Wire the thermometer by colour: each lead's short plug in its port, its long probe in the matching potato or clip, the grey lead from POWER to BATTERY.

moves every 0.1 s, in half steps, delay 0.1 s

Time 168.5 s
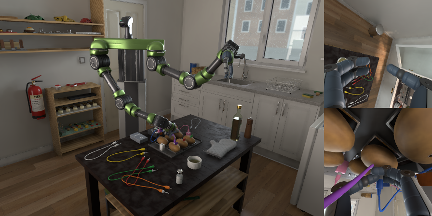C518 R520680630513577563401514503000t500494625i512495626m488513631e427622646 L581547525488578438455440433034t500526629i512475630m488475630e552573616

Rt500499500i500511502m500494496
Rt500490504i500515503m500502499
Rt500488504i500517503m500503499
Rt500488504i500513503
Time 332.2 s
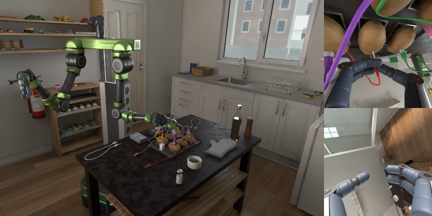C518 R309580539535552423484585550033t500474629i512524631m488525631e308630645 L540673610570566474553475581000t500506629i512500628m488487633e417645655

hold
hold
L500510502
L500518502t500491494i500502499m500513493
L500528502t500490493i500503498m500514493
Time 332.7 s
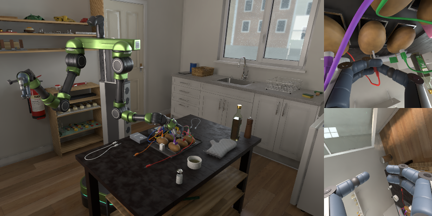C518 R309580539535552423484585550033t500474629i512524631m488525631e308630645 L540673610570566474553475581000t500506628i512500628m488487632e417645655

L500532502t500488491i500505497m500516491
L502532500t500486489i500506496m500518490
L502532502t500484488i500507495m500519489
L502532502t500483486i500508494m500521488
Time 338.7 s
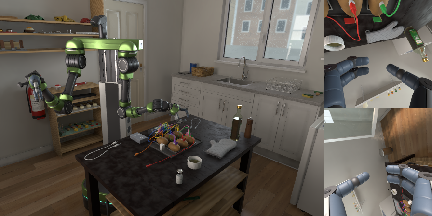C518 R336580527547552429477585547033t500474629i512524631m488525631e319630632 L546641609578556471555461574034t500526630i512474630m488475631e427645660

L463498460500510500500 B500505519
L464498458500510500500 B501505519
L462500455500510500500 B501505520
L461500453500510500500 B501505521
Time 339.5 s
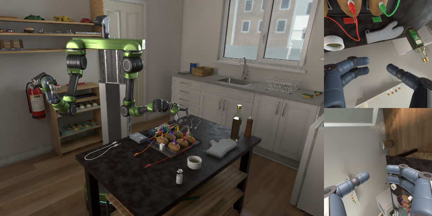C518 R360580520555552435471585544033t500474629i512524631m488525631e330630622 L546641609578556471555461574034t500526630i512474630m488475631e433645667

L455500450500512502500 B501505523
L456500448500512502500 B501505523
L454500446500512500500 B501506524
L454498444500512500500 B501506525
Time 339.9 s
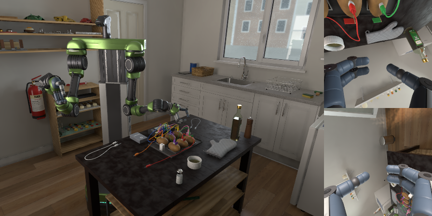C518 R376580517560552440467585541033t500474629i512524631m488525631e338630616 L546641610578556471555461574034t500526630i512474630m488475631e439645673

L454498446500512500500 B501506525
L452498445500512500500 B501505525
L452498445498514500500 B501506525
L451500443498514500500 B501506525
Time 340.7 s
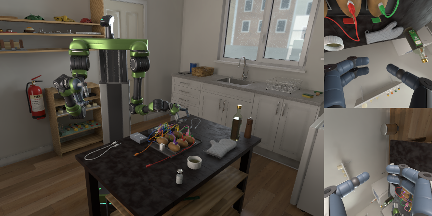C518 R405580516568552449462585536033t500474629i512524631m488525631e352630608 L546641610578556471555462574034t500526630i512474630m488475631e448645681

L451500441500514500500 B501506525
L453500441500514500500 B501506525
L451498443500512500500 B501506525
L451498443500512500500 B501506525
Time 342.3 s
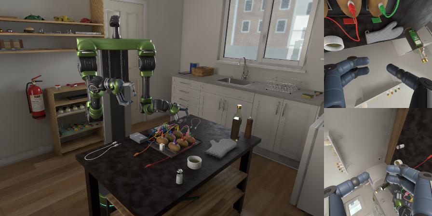C518 R462580524580552470453585524033t500474629i512524631m488525631e386630598 L546641610578556471555461574034t500526630i512474630m488475631e467646690

L460500455500510500500 B500505521
L462498455500510500500 B500505520
L464498458500510500500 B501504519
L463500460500510500500 B501504518
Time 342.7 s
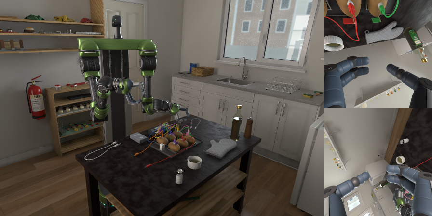C518 R476580529582552476452585521033t500474629i512524631m488525631e395630597 L546641610578556471555461574034t500526630i512474630m488475631e471646691

L464500458500510500500 B501504518
L465498460500510500500 B501504517
L469498463500508502500 B501504516
L470498465500508502500 B500504515
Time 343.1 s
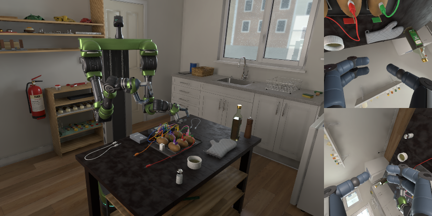C518 R484580532583552480451585518033t500474629i512524631m488525631e400630596 L546641610578556471555461574034t500526630i512474630m488475631e473646691

L472498468500508500500 B500503515
L472498470500508500500 B500503514
L473498472500506500500 B501503513
L475500472500506500500 B501503512
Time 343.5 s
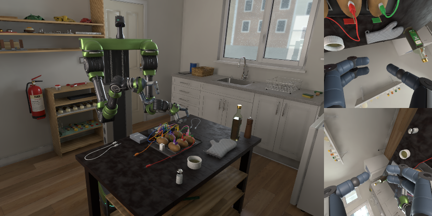C518 R492580536584552483450585516033t500474629i512524631m488525631e405630596 L546641610578556471555461574034t500526630i512474630m488475631e474646692

L479500473500506500500 B500503512
L479498475 B500503511
L480496479498504500500 B500502509
L481498482498504500500 B501502508
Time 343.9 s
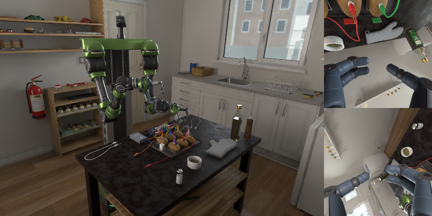C518 R499580539584552486449585514033t500474629i512524631m488525631e410630597 L546641610578556471555461574034t500526630i512474630m488475631e476646692

L483500482500506500500 B500502508
L487500485 B500501507
L488500487500504500500 B500501506
L488498489 B501501505
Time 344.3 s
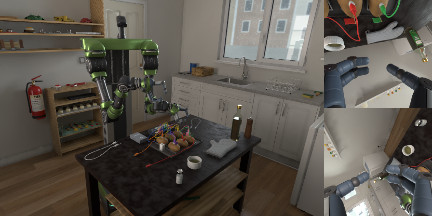C518 R502580541584552488449585513033t500474629i512524631m488525631e412630597 L546641610578556471555461574034t500526630i512474630m488475631e476646692

L489498492500502500500 B500501504
L493498493 B500501503
B500501502
hold
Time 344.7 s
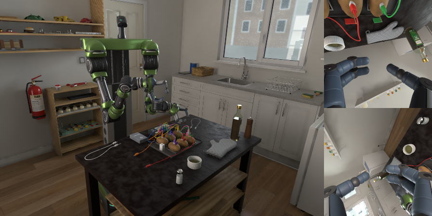C518 R504580542584552489449585513033t500474629i512524631m488525631e414630597 L546641609578556471555461574034t500526630i512474630m488475631e477646692

L498500500
hold
hold
hold
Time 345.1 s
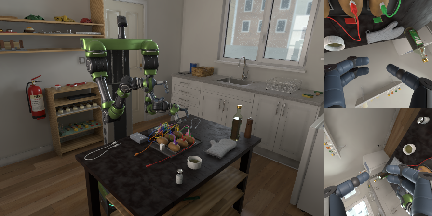C518 R504580542585552489449585513033t500474629i512524631m488525631e414630597 L546641609578556471555461574034t500526630i512474630m488475631e477646692

hold
L494494501503508496500
L488490500508516491500
L480486498513524486500
L476486495518530481500
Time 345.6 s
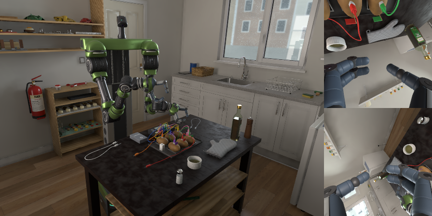C518 R504580542584552489449585513033t500474629i512524631m488525631e414630597 L544640609577555468558458569034t500526630i512474630m488475631e476646694

L475488495522534480500
L473492494524534481500
L473494492525534479500
L473496492525532479500
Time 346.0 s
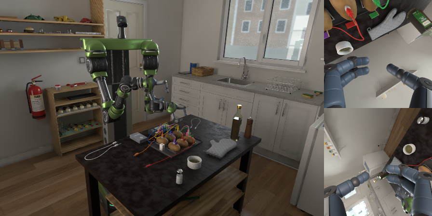C518 R504580542585552489449585513033t500474629i512524631m488525631e414630597 L540638607576551460564442550034t500526630i512474630m488475631e475646701

L473496492525532479500
L473498494525532479500
L473500494527530477500
L473500494527530477500
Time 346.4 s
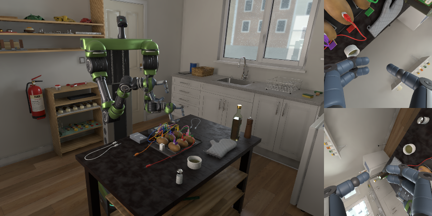C518 R504580542585552489449585513033t500474629i512524631m488525631e414630597 L535638605574548454564428527034t500526630i512474630m488475631e474646709

L473502492526530475500
L473502492526530475500
L471504492526528475500
L471504492528528475500
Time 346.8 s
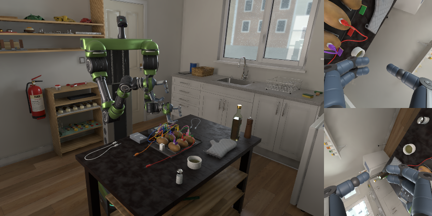C518 R504580542585552489449585513033t500474629i512524631m488525631e414630597 L531638604573545448555416504034t500526630i512474630m488475631e474645715

L471504492526528475500
L471504492526528475500
L471506492526528473500
L471508492526528473500
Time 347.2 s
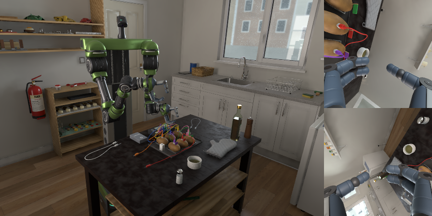C518 R504580542585552489449585513033t500474629i512524631m488525631e414630597 L526639602570543444540410481034t500526630i512474630m488475631e473644721

L471508492526528473500
L471508492524526472500
L469506492525526470500
L469508492525526470500
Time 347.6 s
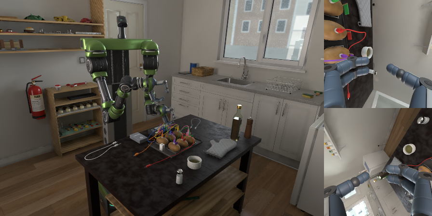C518 R504580542585552489449585513033t500474629i512524631m488525631e414630597 L521640600568541439520410462034t500526630i512474630m488475631e473643726

L469508492525528470500
L469510490522528472500
L467510491523528470500
L467512491523526470500
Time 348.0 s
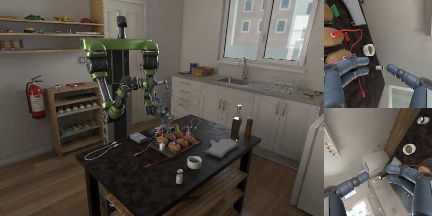C518 R504580542584552489449585513033t500474629i512524631m488525631e414630597 L515642598565538434497415447034t500526630i512474630m488475631e473642729

L467512491523526470500
L468514489521528470500
L468514489521528470500
L467514491521528470500
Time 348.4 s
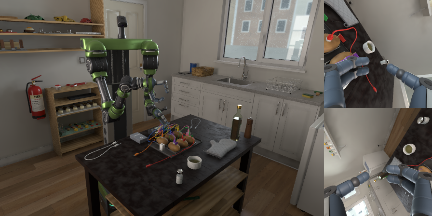C518 R504580542584552489449585513033t500474629i512524631m488525631e414630597 L509645595560536429470428438034t500526630i512474630m488475631e472641732

L467514491519528467500
L465512491519528467500
L466512489517528469500
L464512488517530469500
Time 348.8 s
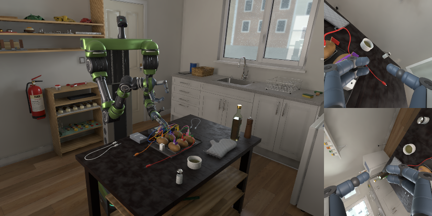C518 R504580542584552489449585513033t500474629i512524631m488525631e414630597 L504647594556533424449441437034t500526630i512474630m488475631e471640733

L464512488517530469500
L464512488515530468500
L464514488515530468500
L464514488513532468500
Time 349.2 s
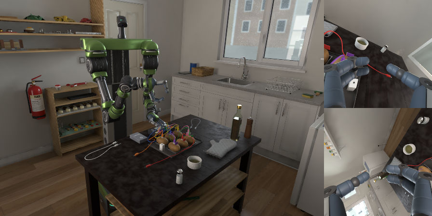C518 R504580542584552489449585513033t500474629i512524631m488525631e414630597 L497650591547531417426462444034t500526630i512475630m488475631e470641732

L463514490513532468500
L465514491512532470500
L465516491512532470500
L463516490512532470500
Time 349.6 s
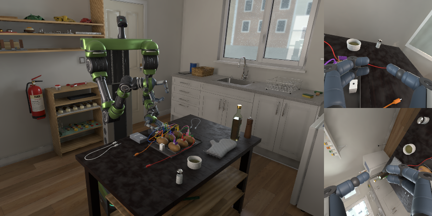C518 R504580542584552489449585513033t500474629i512524631m488525631e414630597 L491652589537530412413479456034t500526630i512475630m488475631e469641731

L463516490512534470500
L463516490510534469500
L465518491510534471500
L463520490510536471500
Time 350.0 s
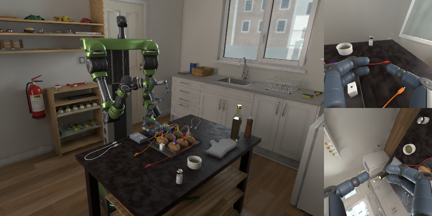C518 R504580542584552489449585513033t500474629i512524631m488525631e414630597 L485655587525530408404499474034t500526630i512475630m488475631e469642728

L464518488510536471500
L463520490510536473500
L465520491510536473500
L465522491509538475500
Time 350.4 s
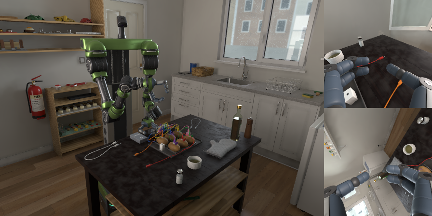C518 R504580542584552489449585513033t500474629i512524631m488525631e414630597 L478659585510533406401516495034t500526630i512475630m488475631e470643722

L465522491509538475500
L465524491509540477500
L465524491511540478500
L465526491511540478500
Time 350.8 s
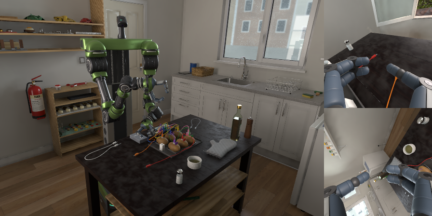C518 R504580542584552489449585513033t500474629i512524631m488525631e414630597 L471664582491538408408532522034t500526630i512475630m488475631e472645713

L465526493510540480500
L465528493510540480500
L467528491512542482500
L467530491514542482500
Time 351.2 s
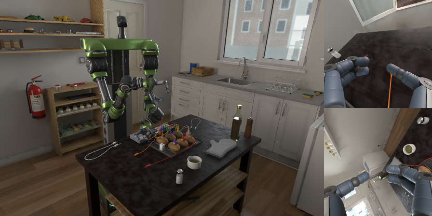C518 R504580542584552489449585513033t500474629i512524631m488525631e414630597 L464669581475546415421540546034t500526630i512475630m488475631e474646704

L467532491515542485500
L469534494517542487500
L469538494519540488500
L471540494520538490500
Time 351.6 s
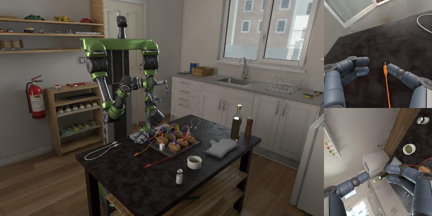C518 R504580542584552489449585513033t500474629i512524631m488525631e414630597 L459675580461555427436541565034t500526630i512475630m488475631e476646695

L475536493518534491500
L480530496516528493500
L488518498511518496500
hold
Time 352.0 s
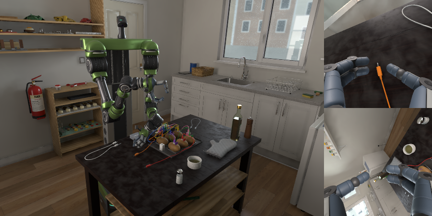C518 R504580542584552489449585513033t500474629i512524631m488525631e414630597 L455681579450564442453536580034t500526630i512475630m488475631e478644683

hold
hold
L504512499t500496500i500504500m500504500
L509526496500498500500t500495500i500505500m500505500
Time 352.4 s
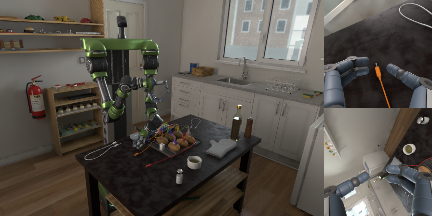C518 R504580542585552489449585513033t500474629i512524631m488525631e414630597 L454682579449566444454535582034t500526630i512475630m488475631e478644681

L512538492t500495500i500505500m500505500
L512538492t500496500i500505500m500504500
L509538494t500494497i500504498m500504498
L507536497t500499500i500502500m500502500
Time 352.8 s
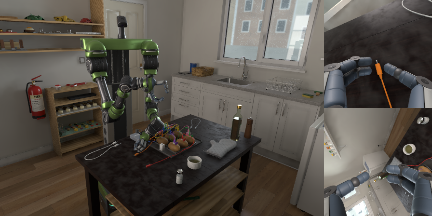C518 R504580542584552489449585513033t500474629i512524631m488525631e414630597 L456688577450566444454535582023t500520630i512481630m488481631e478644680

L502528500
L500520502t500497501i500503501m500503501
L500512502i500504500m500505500
Lt500495500i500505500m500505500
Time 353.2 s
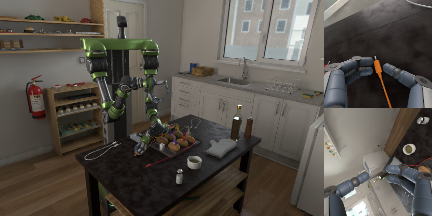C518 R504580542585552489449585513033t500474629i512524631m488525631e414630597 L457693577450565444454535582017t500517629i512483630m488483631e479643679

L500504502t500495500i500505500m500505500
Lt500496500i500505500m500505500
L500502500t500496500i500505500m500505500
Lt500501500i500505500m500501500
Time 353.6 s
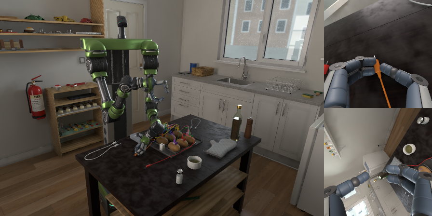C518 R504580542585552489449585513033t500474629i512524631m488525631e414630597 L457694577450566443454535582007t500512629i512489630m488488631e479643679

Li500505500
Li500505500
Lt500496498i500502499m500503499
Lt500487492i500507495m500510495
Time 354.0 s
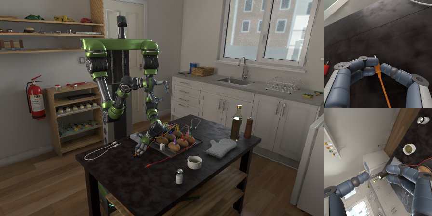C518 R504580542585552489449585513033t500474629i512524631m488525631e414630597 L457694577450566443454535582005t500513629i512494630m488488630e479643679

Lt500481486i500512491m500515491
Lt500482486i500512491m500518489
L500502502t500484488i500509494m500520488
Lt500485490
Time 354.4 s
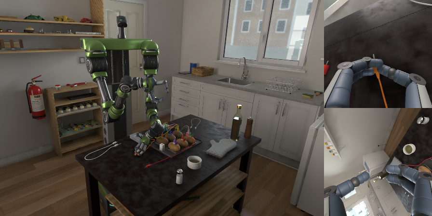C518 R504580542585552489449585513033t500474629i512524631m488525631e414630597 L457694577450566444454535582000t500507625i512501625m488487630e479643679

hold
Lm500521488
hold
L500500502
L500486502
L500470500500498500500
